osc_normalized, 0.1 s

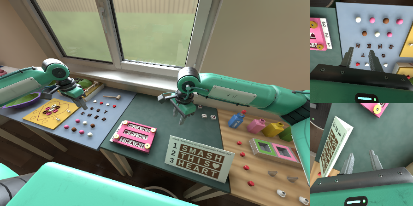R 460 -21 193, 0 0 -100, 79 61 -1, 40. L 430 491 192, 1 0 -100, 21 98 1, 40. Base. Camera 135 21 586, 71 16 -69, 22 -97 0

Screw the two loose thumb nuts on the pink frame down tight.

done
